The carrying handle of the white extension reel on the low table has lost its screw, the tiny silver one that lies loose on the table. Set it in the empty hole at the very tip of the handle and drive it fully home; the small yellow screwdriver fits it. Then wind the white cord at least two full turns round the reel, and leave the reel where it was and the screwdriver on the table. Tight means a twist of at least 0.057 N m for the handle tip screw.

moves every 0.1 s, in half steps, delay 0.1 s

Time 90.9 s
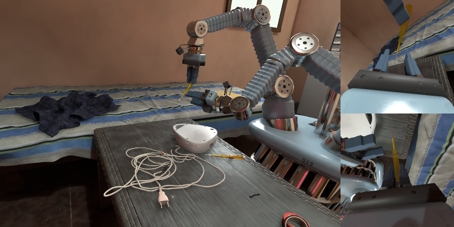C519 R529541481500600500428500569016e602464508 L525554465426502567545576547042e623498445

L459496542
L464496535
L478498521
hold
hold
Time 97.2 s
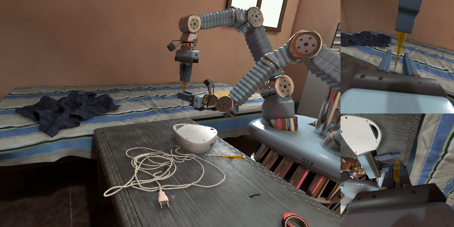C519 R520538471500600500428500569016e592468503 L518554473427500569569500573033e615494430

R495496505500476500500 L549506427494486485500e530452482
R487496512500454502500 L541514414487478473500e542442484
R482496518500434502500 L534520403481470464500e550438483
R478496521500424500500 L529524399479466458500e552440479
R480498517500420500500 L529526397478464456500e552444479
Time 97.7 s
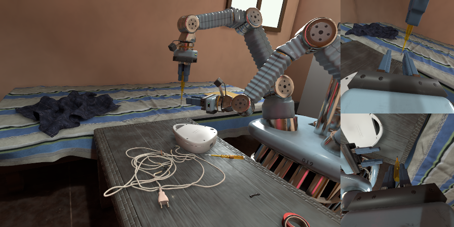C519 R517538473500600500410500543016e590469504 L527557455420519556557496582033e625481425

R483498510500422500500 L531526395478464456500
R488498502500420502500 L533524397478464456500
R489500493500416502500e483514506 L533524397478462456500
R492500485500412500500 L532526407481466460500
R495502476500410500500 L530530418482470466500e517488492
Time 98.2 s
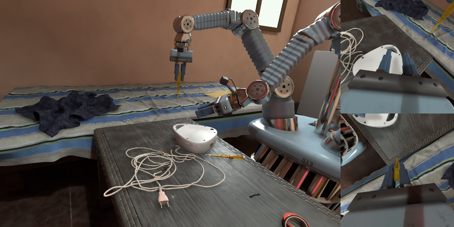C519 R513538475500600500403500477016e586472505 L534564431420555526529496596033e635471419

R498502470500414500500 L521536443487480477500e499504510
R500502470500418502500 L512544468492488487500e485518524
R500504470500422500500 L506544485e475524525
R500502470500424500500 L503536494
R500502468500424500500 L502518498
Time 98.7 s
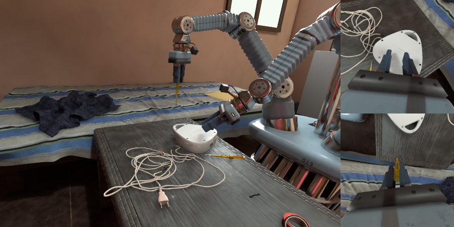C519 R512540468500600500440500420016e583474504 L537574421427567513517500599033e632474423

R502502466500420502500
R501502464500416502500
R501502464500412500500
R499504464500410500500
R501504462500406500500e475522493
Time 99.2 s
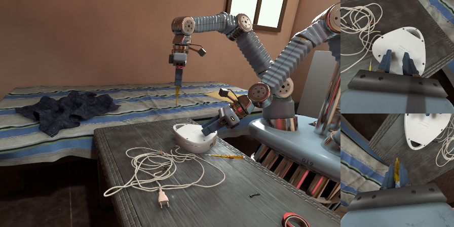C519 R512542459500600500511500401016e579477502 L537575421427567512517500599033e632475423

R501504460500404500500e475522493
R501504460500404500500e473524491
R499504462500408502500e474520489
R501502464500412502500e479520491
R501502464500414502500
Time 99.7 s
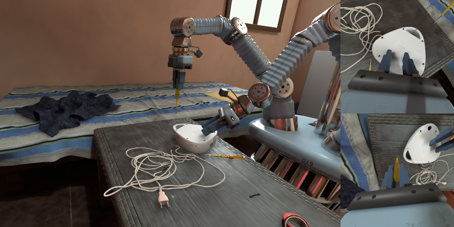C519 R511543451500600500573500431016e574482500 L537575421427567512517500599033e632475423

R501502464500414500500
R499506464500410500500
R501508464500410500500
R502512469500428502500
R501514478500450502500
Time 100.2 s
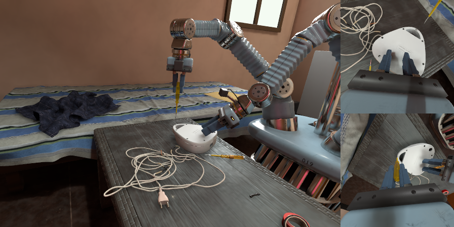C519 R511545442500600500600500496016e569486497 L537575421427567512517500599033e632475423

R501518490500476500500
R501518496500490500500
R502512500
hold
hold
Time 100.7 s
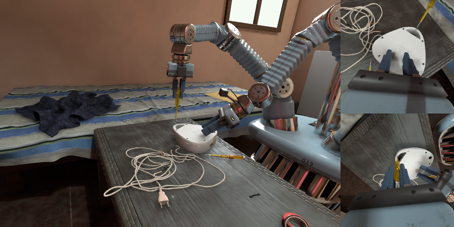C519 R511550440500600500599500513016e568488497 L537575421427567512517500599033e632475423

hold
R502498502 L502502500
R502500504 L502506500
L500508500
L500506500
R502500500 L502504500
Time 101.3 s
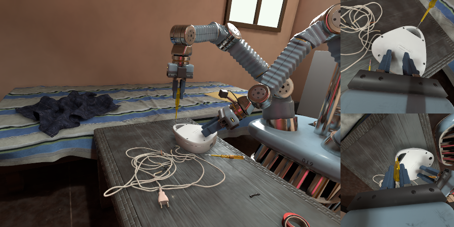C519 R511550441500600500599500512016e568487498 L537577421427567513517500599033e631476424

R502504500
R502504500
hold
hold
R502500500500546500500e498502498
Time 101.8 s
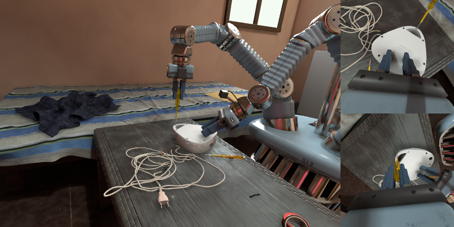C519 R512551441500600500599500512016e568487498 L537577421426566513517500599033e631476425

R500500500500592500500
R500500500500622500500
R500500500500626500500
R500500500500626500500
R500500500500626500500
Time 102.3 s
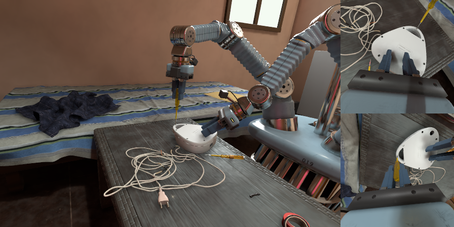C519 R511551441500600500573500432016e570485495 L537577421426566513517500599033e631476425

R500500500500628500500e509490489
R500500500500626500500
R502500500500626500500
R502500500500626502500
R502500500500626502500
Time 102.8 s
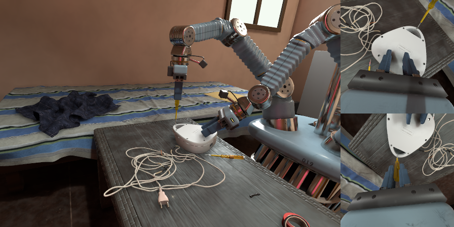C519 R511551441500600500479500402016e572482492 L537577421426566513517500599033e631476425

R500500500500628500500
R500500502500626500500e504494487
R500500502500628500500
R502502502500626500500
R502502500502618500500
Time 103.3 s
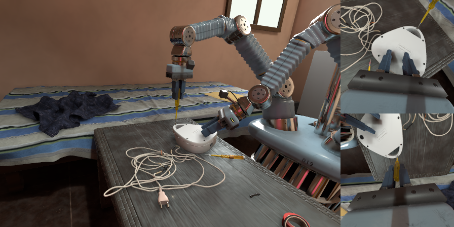C519 R511551441500600499405500468016e575479489 L537577421426566513517500599033e631476425

R502500500502580500500
R502500500502538500500
hold
hold
hold
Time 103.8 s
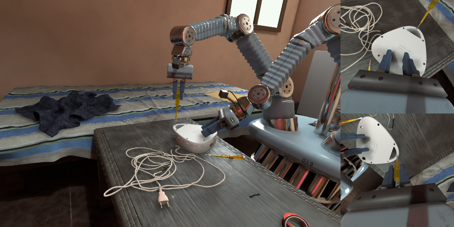C519 R511551441500600499400500504016e576478487 L537577421426566513517500599033e631476425

R502496500
R502490500502492500500
R502490500502450500500
R502492498500402502500
R500496500500372500500e486512520
R500496500500364500500
R500496500500364500500
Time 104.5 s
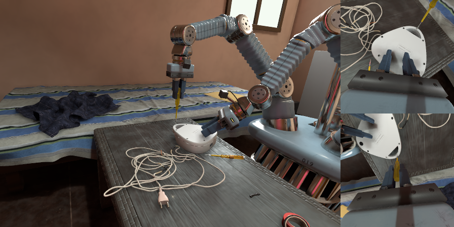C519 R512550441500600500417500444016e574480490 L537577421426566513517500599033e631476425

R502496498500364500500
R502496500500364500500
R502498500500362500500e484518518
R502498500500364500500
R502498500500364500500
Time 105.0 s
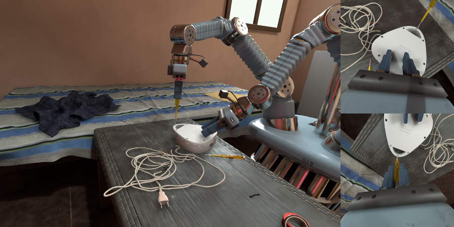C519 R511550441500600500514500401016e571483494 L537577421426566513517500599033e631476425

R502496500500364502500
R500496500500364502500
R500496500502364502500e484522514
R502498498502372500500
R502498500500414500500
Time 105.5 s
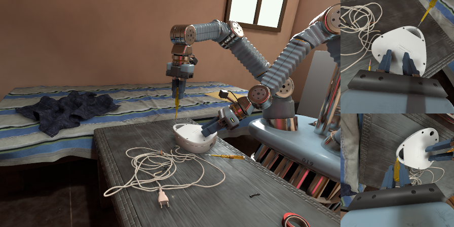C519 R511550441500600500595500470016e568487497 L537577421426566513517500599033e631476425

R502500500500460500500
R502502500
R502504500
R502504500
hold
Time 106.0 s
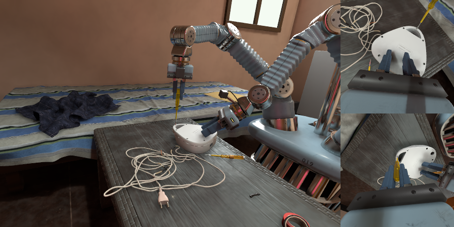C519 R511551441500600500600500497016e568487498 L537577421426566513517500599033e631476425

hold
R502500500500550500500
R502500500500600500500
R502500498500634500500
R500500498500638500500e508490485
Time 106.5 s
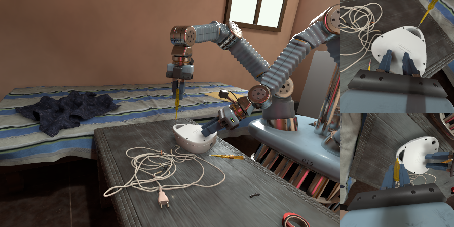C519 R512551441500600500586500449016e569485496 L537577421426566513517500599033e631476425

R500500500500640500500
R500502500500638500500
R502500500500638500500
R502502500500638500500
R502502500500638500500
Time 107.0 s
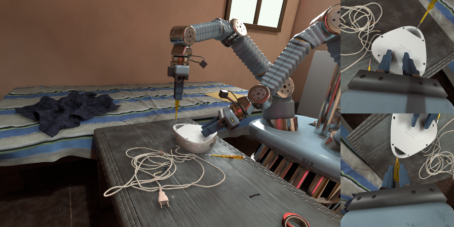C519 R511551441500600500480500402016e572482492 L537577421426566513517500599033e631476425

R502502500500638500500e506490487
R502502500500638500500
R502502500500638500500
R502502500500638500500
R502500500500630500500
